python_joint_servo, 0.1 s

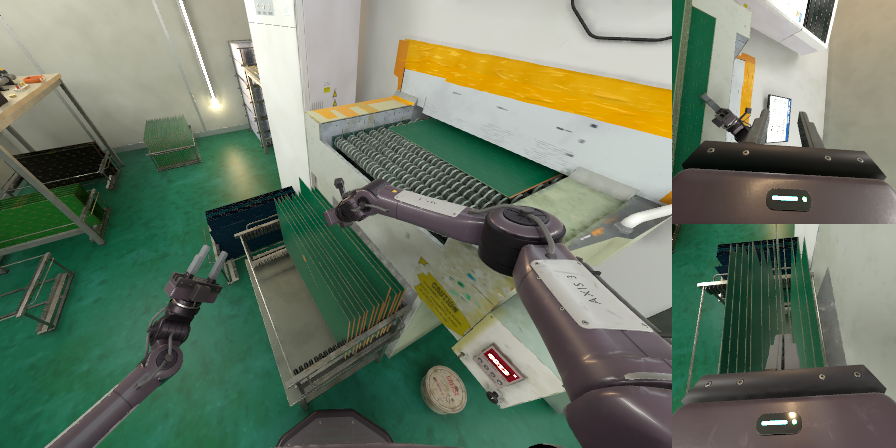R joints 81 17 -99 61 -35 -13 -79, 728 -6 771, 59 31 -74, 47 -88 0, 1. L joints -13 46 -20 91 35 50 -14, 515 304 852, 75 -43 50, -25 51 82, 40. Torso joints 605. Base. Head -2 44. Camera 138 -1 1320, 71 -2 -70, -3 -100 0
right.servo_j([1.410, 0.289, -1.722, 1.063, -0.604, -0.225, -1.384])
right.gripper.move(0.001)
left.servo_j([-0.234, 0.799, -0.343, 1.585, 0.610, 0.872, -0.250])
left.gripper.move(0.040)
torso.move(0.605)
base.move(0.000, 0.000, 0.000)
head.move(-0.030, 0.771)

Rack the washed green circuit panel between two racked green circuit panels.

right.servo_j([1.368, 0.266, -1.741, 1.016, -0.558, -0.218, -1.406])
right.gripper.move(0.000)
left.servo_j([-0.235, 0.799, -0.343, 1.585, 0.611, 0.873, -0.249])
